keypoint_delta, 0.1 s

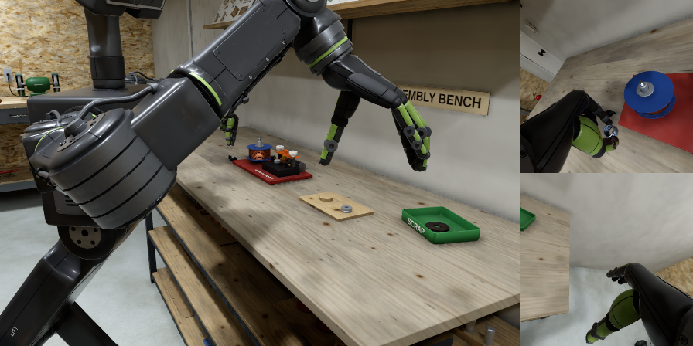R 146 141 564, 0 100 0, 99 0 -13, 96, tips 15 -12 123, 21 106 124, 4 106 125, -13 107 122, -28 104 102. L -110 332 1622, 0 100 0, -30 0 -95, 14, tips 15 -20 125, 16 -54 126, 6 -44 66, -10 -42 58, -22 -41 53. Base. Camera 435, 0 27 96, 100 1 0

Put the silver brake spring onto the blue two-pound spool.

R501500500499500501499501501t500500500 L547475504501499514498499484t501493499i501507498m500500500r500500501l500500500 B500500500
